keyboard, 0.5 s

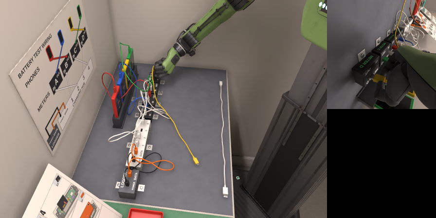R -48 767 960, -85 48 20, -10 21 -97, 4, tips 17 32 108, 18 58 110, 7 45 63, -10 43 56. Base. Camera 824, 0 73 69, 100 0 0

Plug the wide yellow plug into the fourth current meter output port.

> f3 w3 x4
